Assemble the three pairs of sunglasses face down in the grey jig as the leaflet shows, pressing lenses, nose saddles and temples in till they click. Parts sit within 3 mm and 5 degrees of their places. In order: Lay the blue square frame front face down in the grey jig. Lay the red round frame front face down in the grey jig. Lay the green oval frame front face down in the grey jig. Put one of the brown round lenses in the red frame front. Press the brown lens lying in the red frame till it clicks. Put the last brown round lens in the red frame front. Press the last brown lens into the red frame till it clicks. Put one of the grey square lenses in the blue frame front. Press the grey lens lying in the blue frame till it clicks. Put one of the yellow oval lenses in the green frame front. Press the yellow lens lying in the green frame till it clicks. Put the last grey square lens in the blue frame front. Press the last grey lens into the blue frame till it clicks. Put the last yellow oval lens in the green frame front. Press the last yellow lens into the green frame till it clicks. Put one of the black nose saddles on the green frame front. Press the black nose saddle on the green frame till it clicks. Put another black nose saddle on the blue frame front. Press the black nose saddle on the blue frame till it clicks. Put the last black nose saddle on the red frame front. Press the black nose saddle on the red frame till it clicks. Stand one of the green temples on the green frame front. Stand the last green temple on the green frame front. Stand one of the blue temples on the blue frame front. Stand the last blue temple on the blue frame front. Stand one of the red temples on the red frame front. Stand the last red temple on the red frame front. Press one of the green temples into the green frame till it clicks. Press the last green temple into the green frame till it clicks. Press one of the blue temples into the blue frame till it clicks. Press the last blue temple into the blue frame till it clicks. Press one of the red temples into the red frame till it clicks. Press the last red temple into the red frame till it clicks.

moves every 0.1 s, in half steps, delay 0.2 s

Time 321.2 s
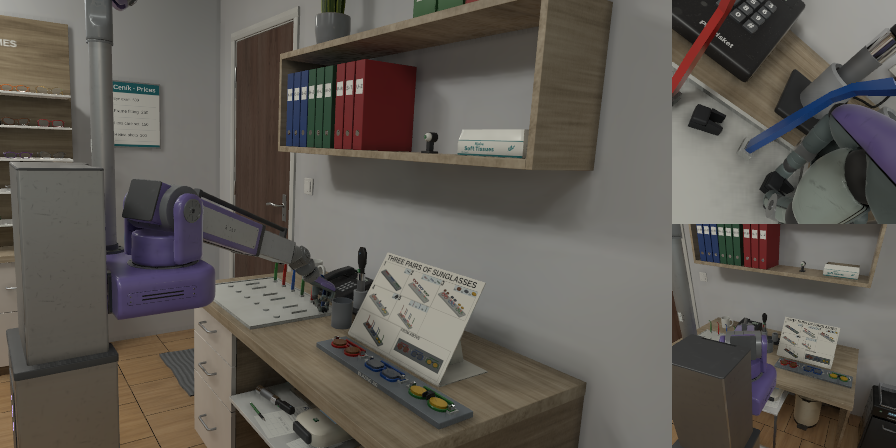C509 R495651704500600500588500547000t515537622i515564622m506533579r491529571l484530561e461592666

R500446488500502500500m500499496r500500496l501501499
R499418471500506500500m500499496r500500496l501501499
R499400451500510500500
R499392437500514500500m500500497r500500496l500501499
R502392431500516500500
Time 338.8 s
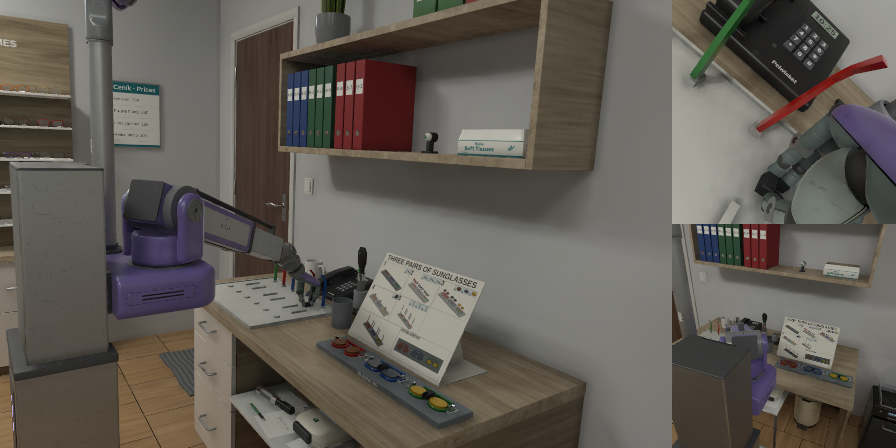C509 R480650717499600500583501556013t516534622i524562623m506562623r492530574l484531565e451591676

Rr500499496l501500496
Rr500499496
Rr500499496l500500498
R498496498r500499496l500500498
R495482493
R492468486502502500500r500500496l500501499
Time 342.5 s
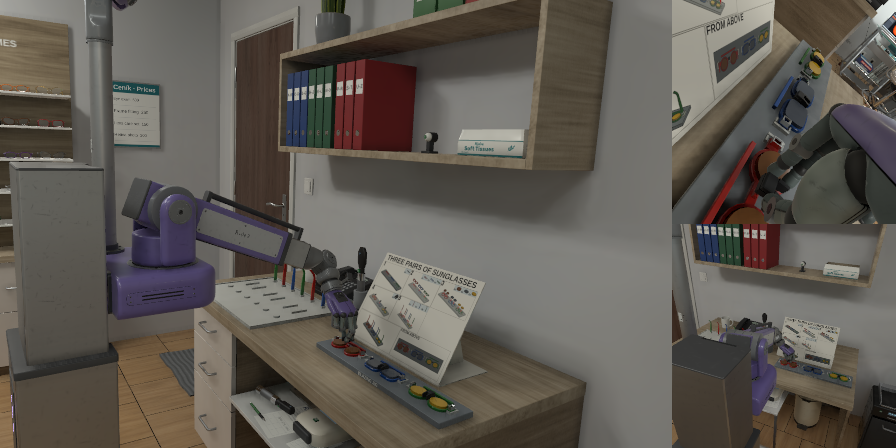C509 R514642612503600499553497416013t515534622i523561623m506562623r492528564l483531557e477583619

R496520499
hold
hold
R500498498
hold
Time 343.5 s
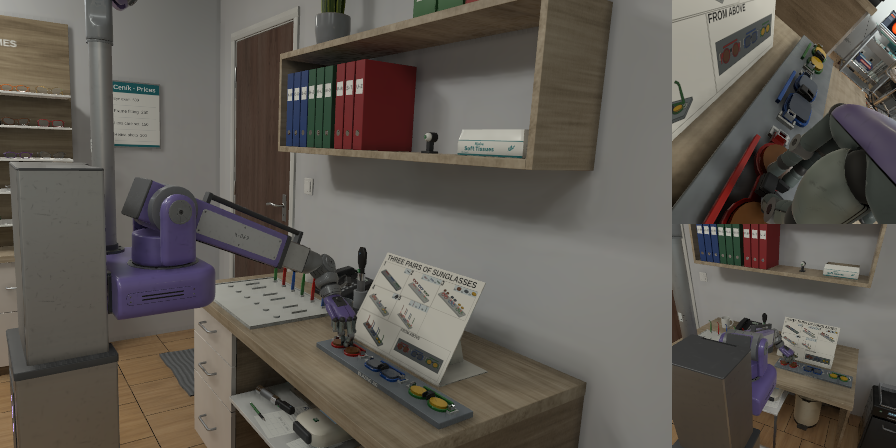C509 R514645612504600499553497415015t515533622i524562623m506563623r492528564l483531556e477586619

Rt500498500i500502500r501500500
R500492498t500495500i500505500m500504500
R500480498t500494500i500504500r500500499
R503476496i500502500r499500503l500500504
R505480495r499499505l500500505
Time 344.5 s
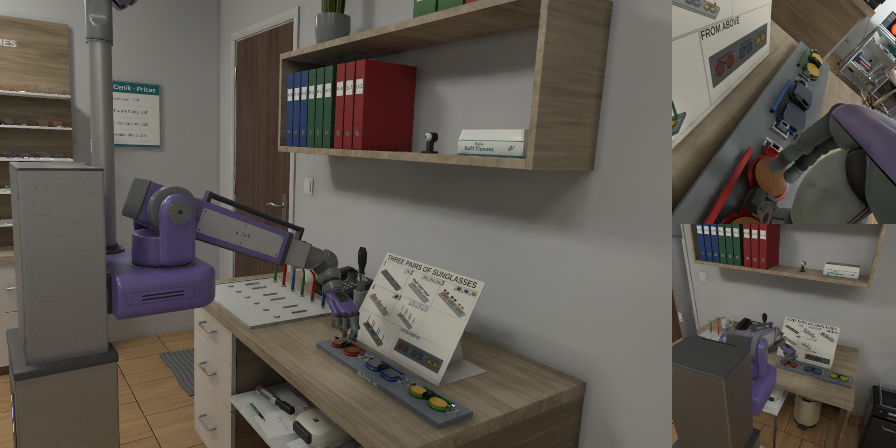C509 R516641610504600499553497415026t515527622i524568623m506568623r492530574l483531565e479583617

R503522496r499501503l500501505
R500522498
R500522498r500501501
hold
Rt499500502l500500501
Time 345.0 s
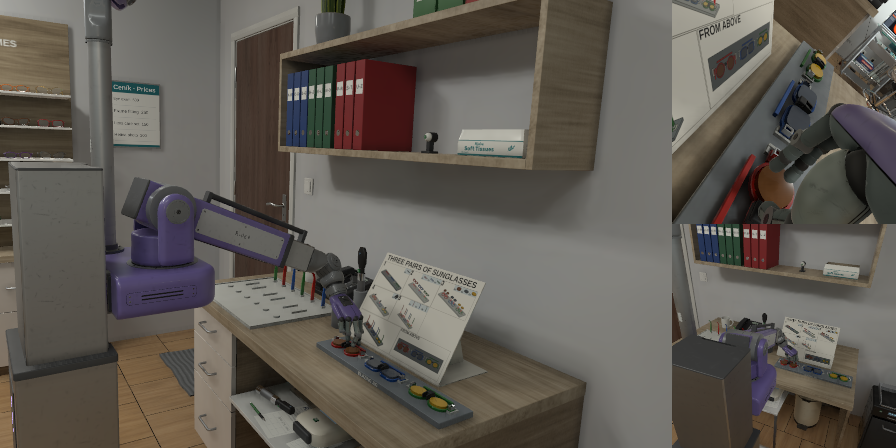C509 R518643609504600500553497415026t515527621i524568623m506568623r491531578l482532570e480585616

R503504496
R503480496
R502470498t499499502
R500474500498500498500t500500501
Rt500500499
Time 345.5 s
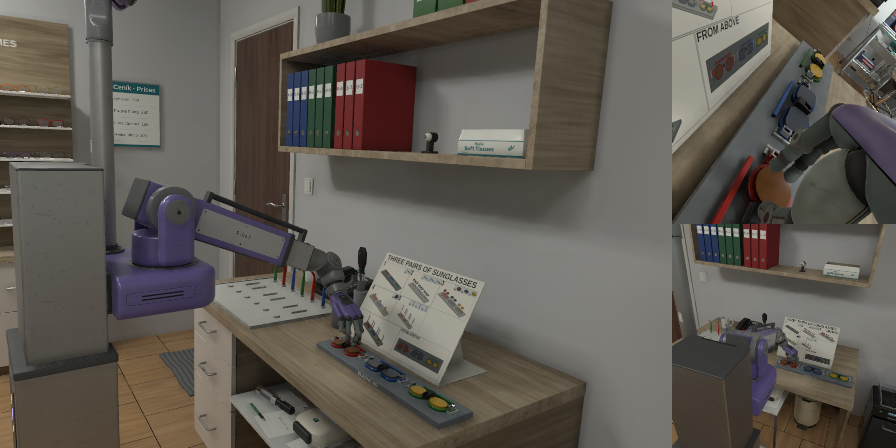C509 R518641609504600499553497415026t515527623i524568623m506568623r492532579l482532570e480582616

hold
hold
R514500499505500493500t500503500i500497500m500498500
R529502497513500484500t501505499i500496499m500498499
R545502496521498475500t502517495i499490498m500491497r500499496l501500498
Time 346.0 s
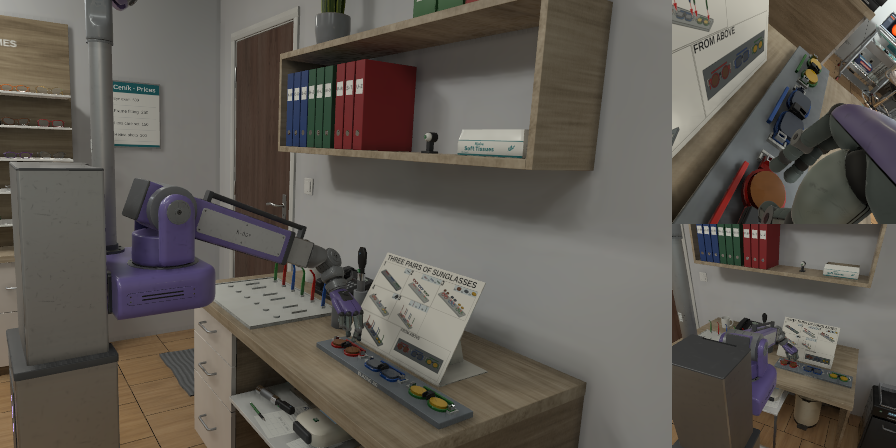C509 R519639609506600500553497415025t515528622i524567623m506568623r492532579l482532570e480582616

R555504498524498470500t500501500i500499500m501500500r500500499l500500501
R561504499527498466500t501508497i499495499m500496499r500499498l500500499
R559506499527500466500t499492503i501504501m500503502r500500501l500501502
R549504497524500470500t499494502
R537502499518500477500m500502501
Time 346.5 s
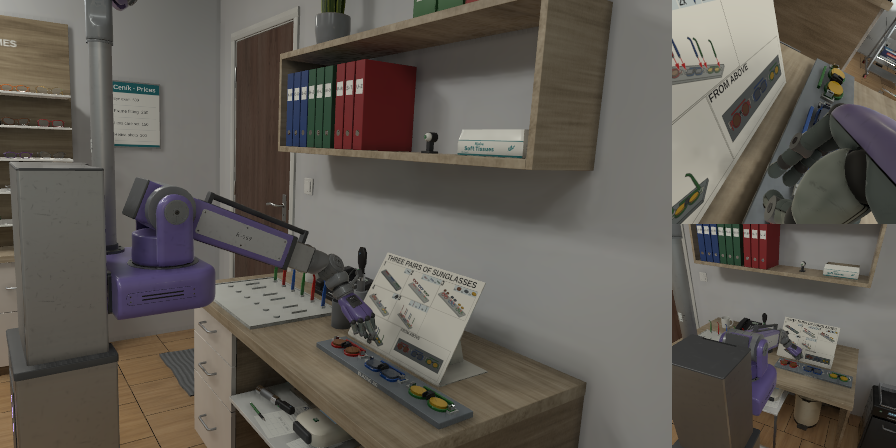C509 R532641610529594519553501415010t516537620i523561622m506563622r492531577l482532569e482585608

R521502498511500486500l500500501
hold
hold
hold
B500501500
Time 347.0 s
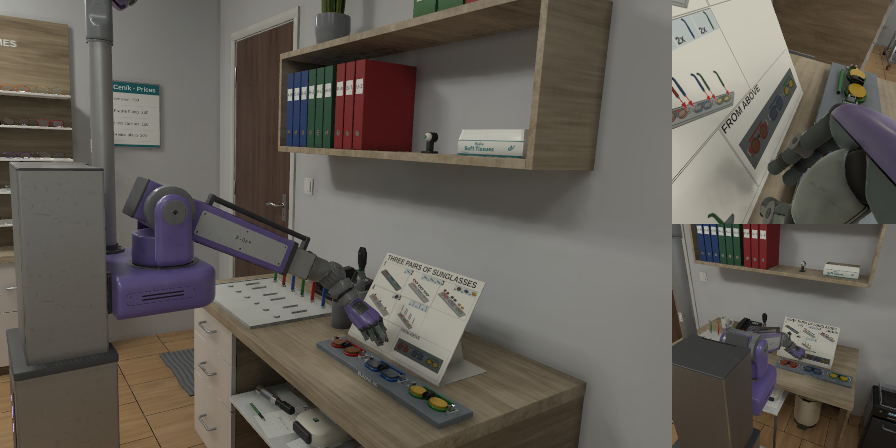C509 R538641610539588527553502416019t515530622i524565623m506565623r492531578l482532571e482588605

B499505500
B498512500
B497519500
B496526500
B495532500
B495538500
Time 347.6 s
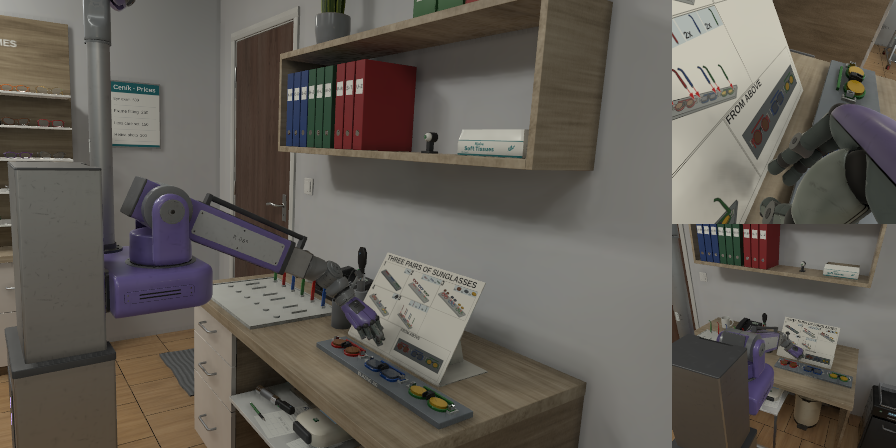C509 R534641614539588527553502416019t515530622i524565623m506565623r492531578l482532571e477588611

B494543500
R500498500 B493549500
B492553500
B491558500
B491562500
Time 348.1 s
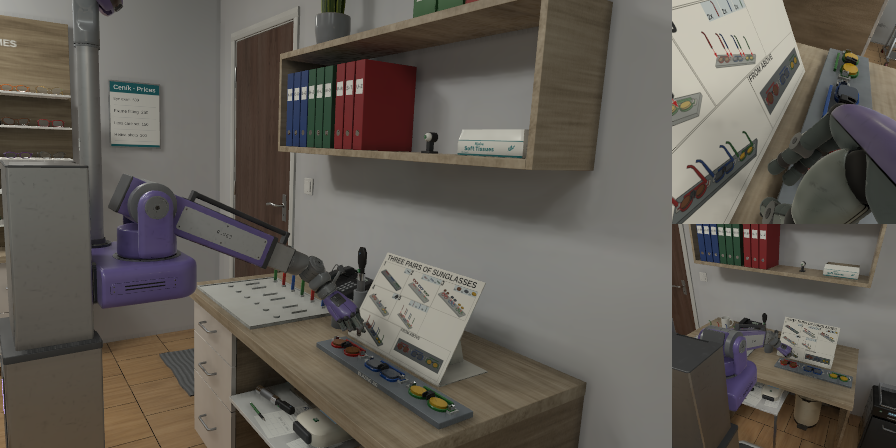C509 R518641631539588527553502416019t515530622i524565623m506565623r492531578l482532571e460588629

B490566500
B490569500
B490571500
B489572500
B489573500
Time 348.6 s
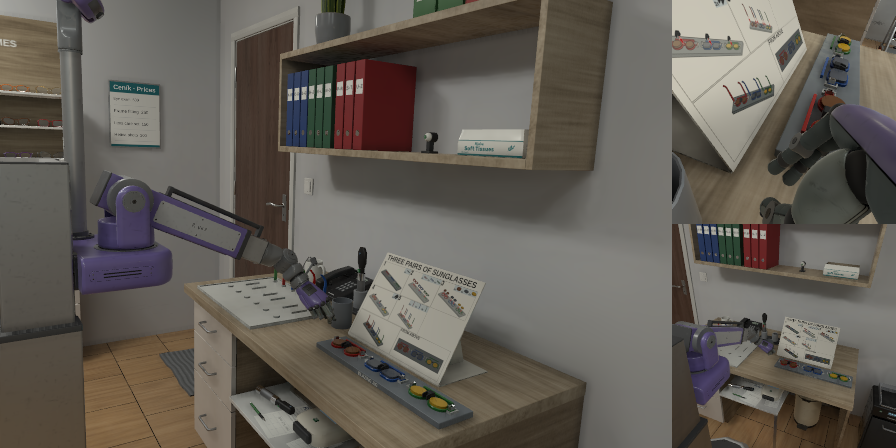C509 R495641656539588527553502415019t515530622i524565623m506565623r492531578l482532571e436588655

B489574500
B489573500
B489573500
B489572500
B490570500
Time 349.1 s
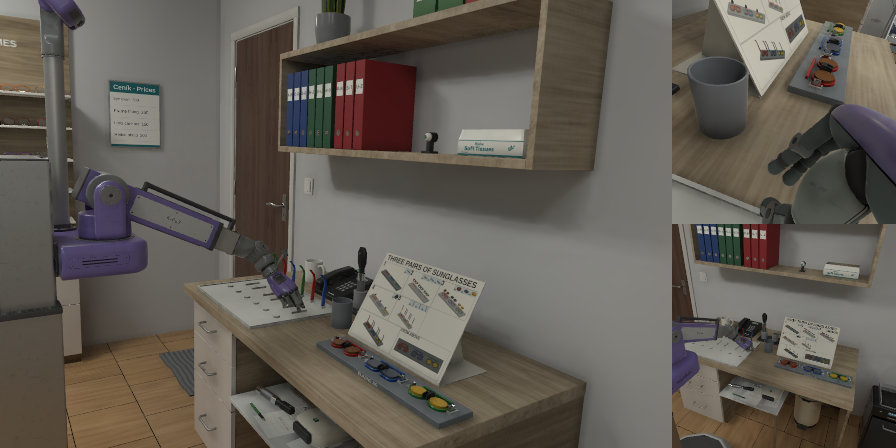C509 R468641685539588526553502415019t515530622i524565623m506565623r492531578l482532571e409588683

B490567500
B491564500
B491559500
B492555500
B492551500
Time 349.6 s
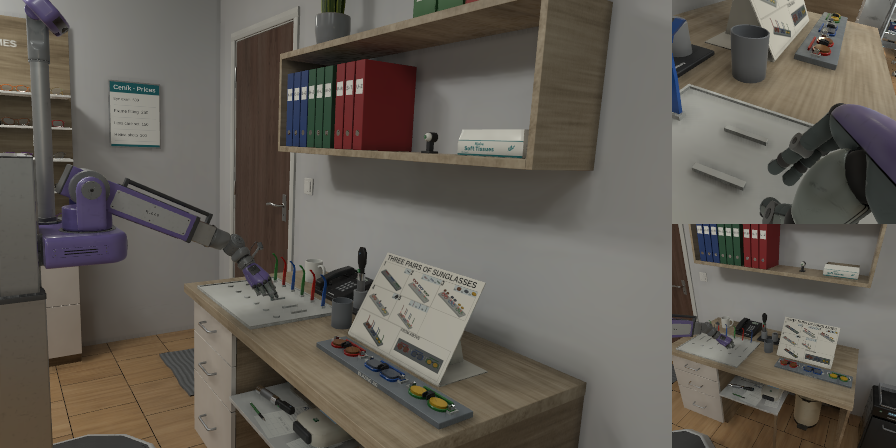C509 R443641712539588526553502415019t515530622i524565623m506565623r492531578l482532571e385588709

B493547500
B494541500
B495535500
B496529500
B497522500
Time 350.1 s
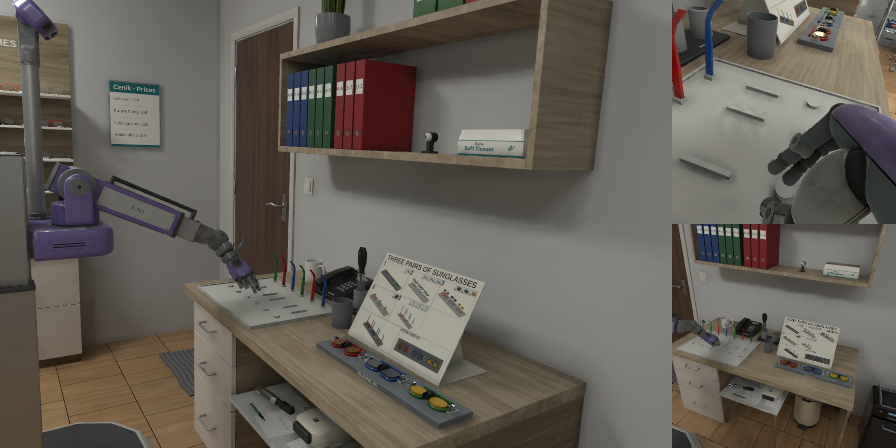C509 R425641730539588526553502415019t515530622i524565623m506565623r492531578l482532571e369588726

B498516500
B498509500
hold
hold
hold
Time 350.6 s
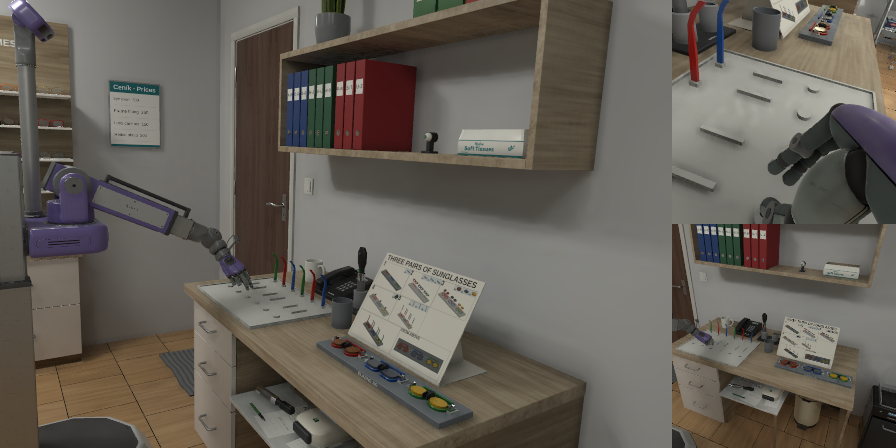C509 R419641737539588526553502415019t515530622i524565623m506565623r492531578l482532571e363588732

hold
R518500499505500495500
R543502500510500488500
R573504501516500481500
R591506502521500475500
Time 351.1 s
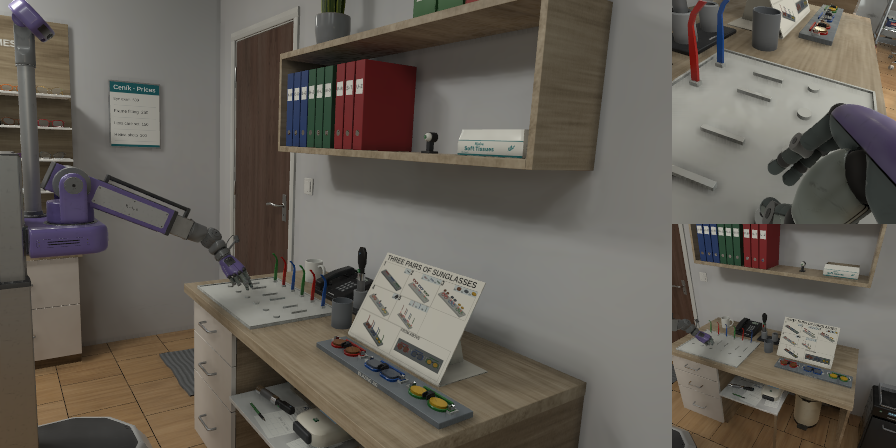C509 R421641736541587528553502416019t515530622i524565623m506565623r492531578l482532571e365589731

R601506504524500470500
R603506503524500468500
R603506503524500470500
R597506504523500472500
R579506502518500477500
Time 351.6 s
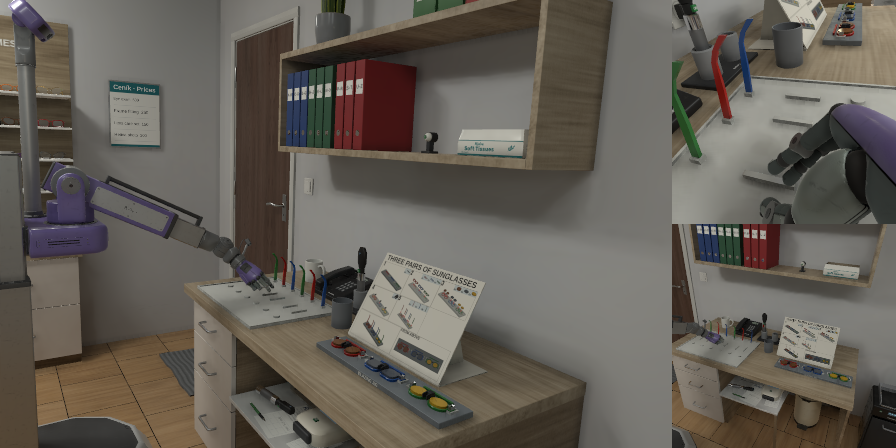C509 R445642738558570542554505416019t515530622i524565623m506565623r492531578l482532571e380598728

R555504502513502482500
R529502499
hold
hold
hold
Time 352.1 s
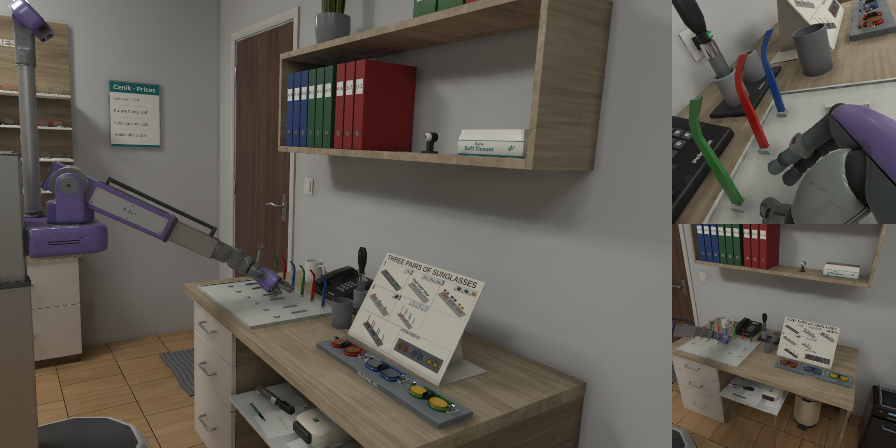C509 R460643739567556549555507417019t515530622i524565623m506565623r492531578l482532571e389604727

hold
hold
R498498502
hold
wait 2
R519500510501498504500
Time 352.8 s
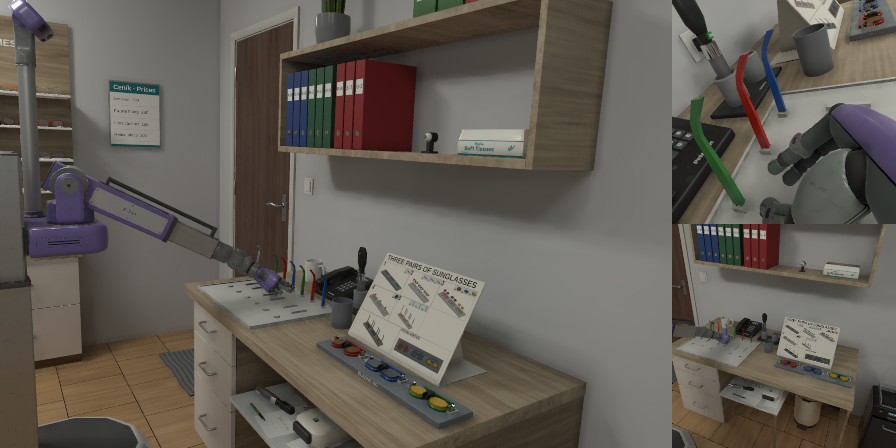C509 R459643739567556549555507417019t515530622i524565623m506565623r492531578l482532571e389604727

R537504519502498511500
R552504528502498513500
R552504528502500511500
R542500524
R529500518
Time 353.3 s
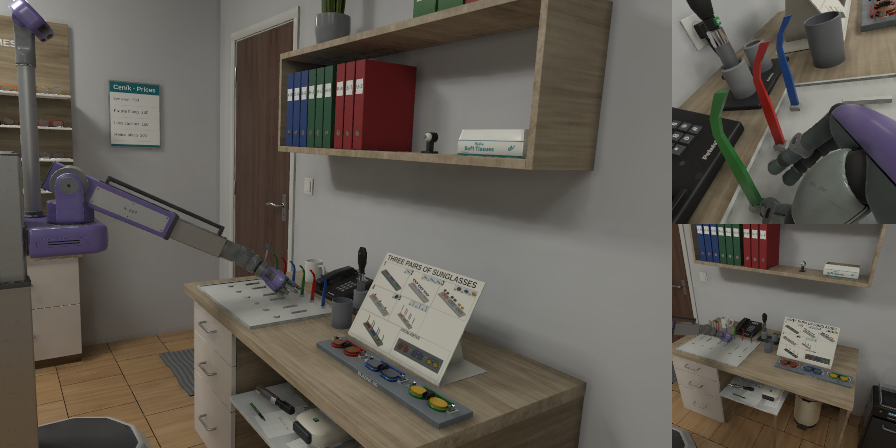C509 R468644744563560550555512417019t515530622i524565623m506565623r492531578l482532571e399603731

R515496509
R506496503
hold
hold
Rt500502500i500497499m500498500
Rt500506500i500494499m500495500
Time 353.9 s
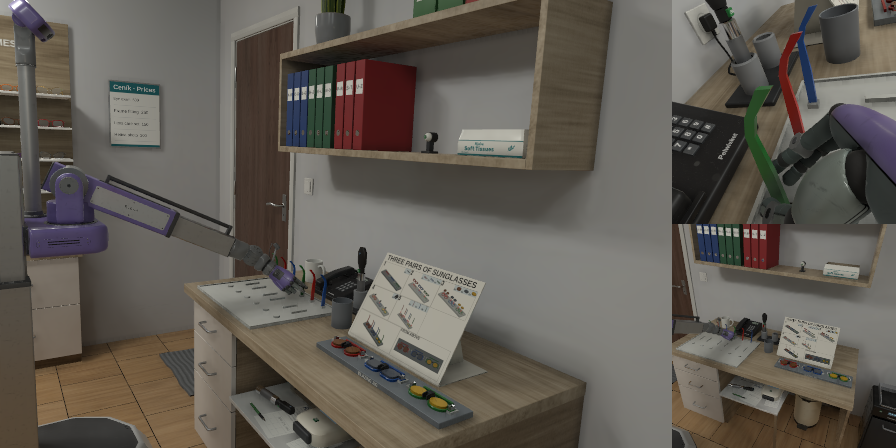C509 R472644747562560550555512417019t515530622i524565623m506565623r492531578l482532571e403603734

hold
Rt500505500i500498500m500495500
Rt500504500i500498500m500495500
Rt500504500i500495499m500495500
Rt500504500m500495500
Rt500500499i500495499m500500499
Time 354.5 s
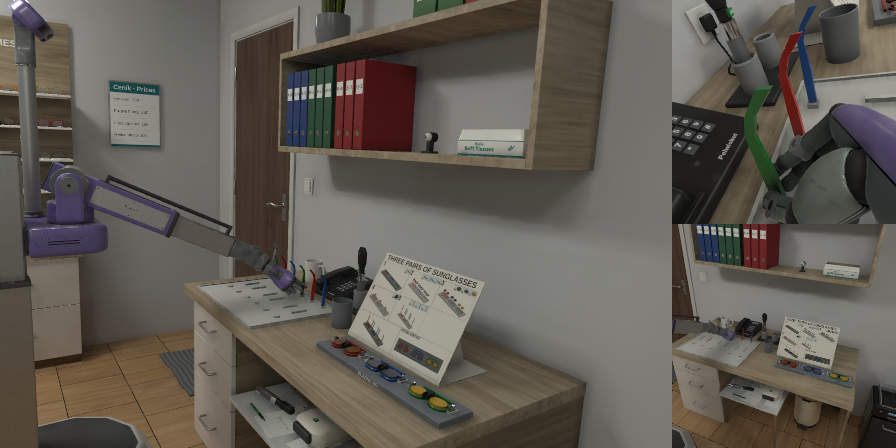C509 R472644747562560550555512417005t515538622i524559622m506557623r492531578l482532571e403603734

Rt500504498i499499500m500498499r500500499l501500500
Rt501510496i499498499m500496498r500499496l501500497
Rt502514495i498496499m500493497l502499496
Rr500499496l502499496
Ri499494498r500499496l502499496
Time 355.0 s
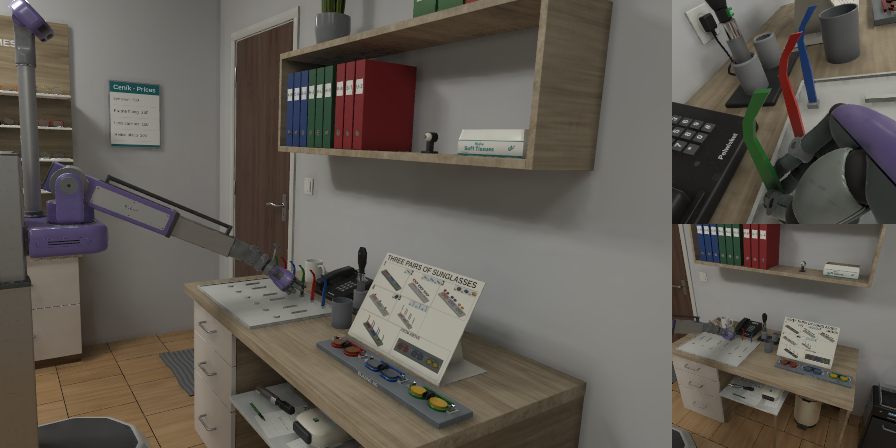C509 R472644747562560550555512417002t515539622i524556621m506556623r492531576l482532569e403603734

Rt501511496r500499496l501499496
Rr500499496l501499496
Rr500499496l501499496
Ri499495499r500499496l501500497
Rr500499496l500500498
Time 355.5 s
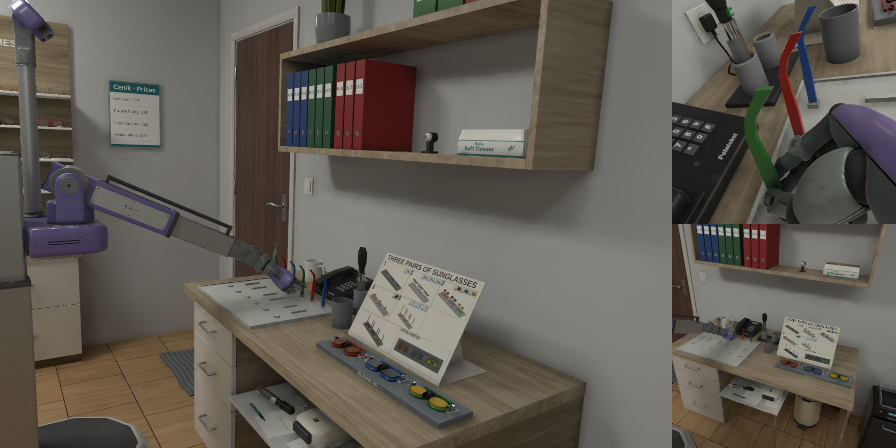C509 R472644747562560550555512417001t515539622i524555621m507556623r492529571l484530562e403603734

R498498500498500500500r500499496l500500498
R498498502492500497500
R497496504489500494500r500500496l500501499
R495496505487500492500
R495488503489500494500
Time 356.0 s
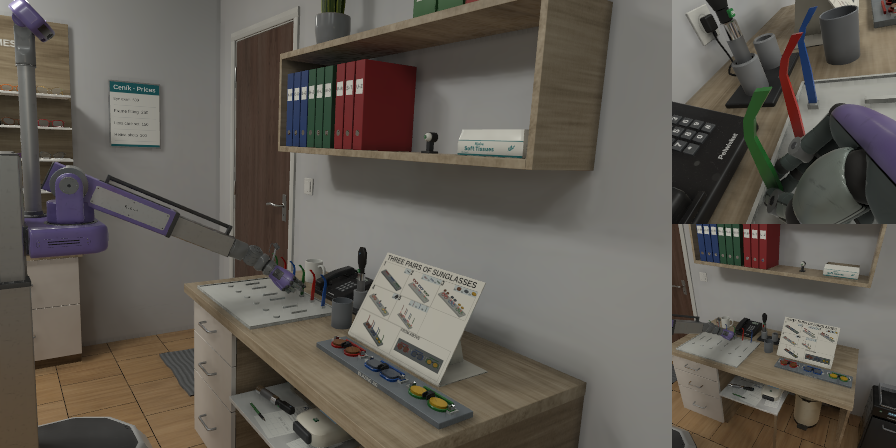C509 R472644747563561548555509417001t515539622i524555621m507556623r492528566l483530558e402604735

R496476501493500495500
R495468495
R492472488
R478476467
R457474437
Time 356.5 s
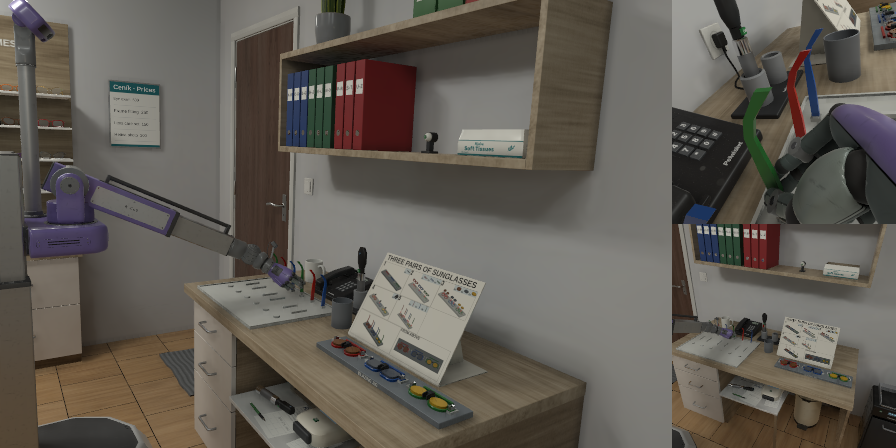C509 R471640747565561544555501417001t515539622i524555621m507556623r492528565l483531557e400601736

R444472419
R443474420
R458480441
R478488465
R493494484
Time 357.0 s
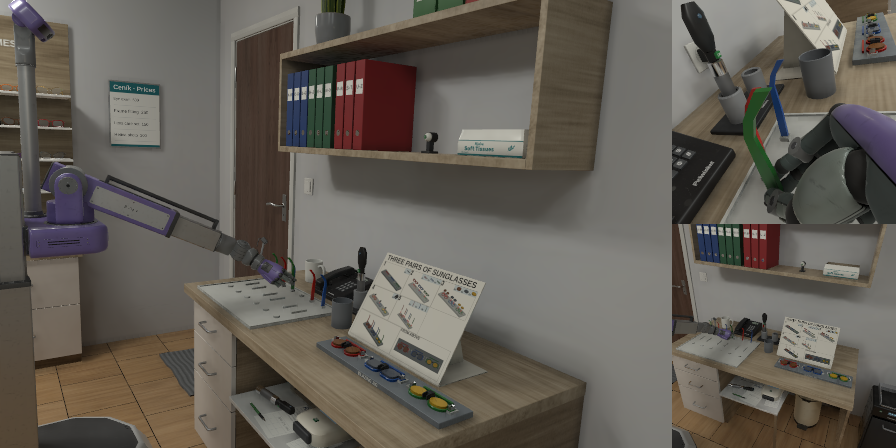C509 R460634732565561544555501417001t515539622i524555621m507556623r492528565l483531557e388595722

Rt502512495i499496499m499493497r499501498l501500500
hold
hold
R498498500 B500499500
B500496500
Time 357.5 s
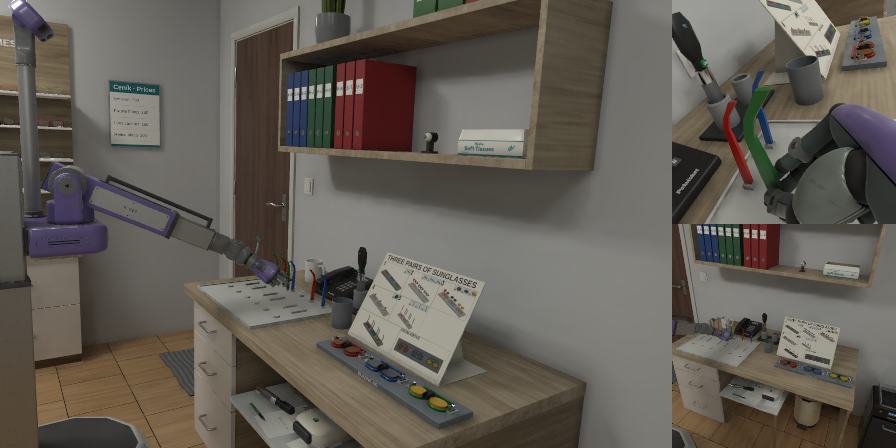C509 R459633729565561544555501417001t515539622i524555621m507555623r492529564l483531557e388595720

B499490500
B499484500
R501500496500500500500 B499479500
B499474500
B498469500
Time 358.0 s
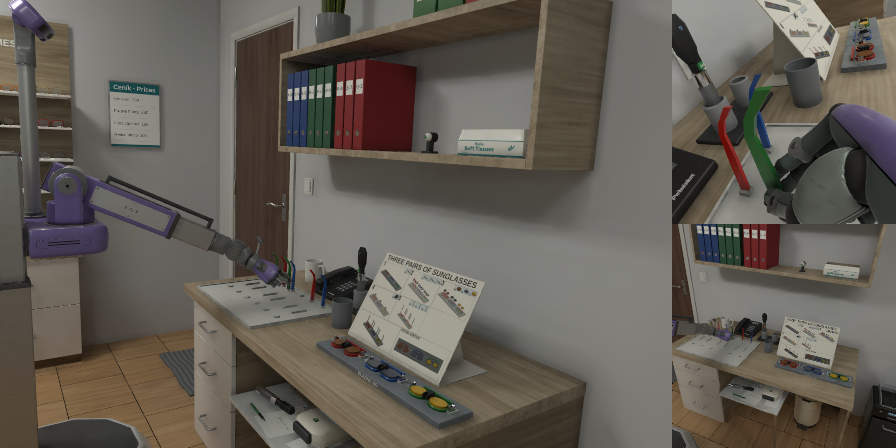C509 R461633725566561544555501417001t515539622i524555621m507555623r492529564l483531557e391595715

B498464500
B498459500
B498454500
B497450500
B497446500
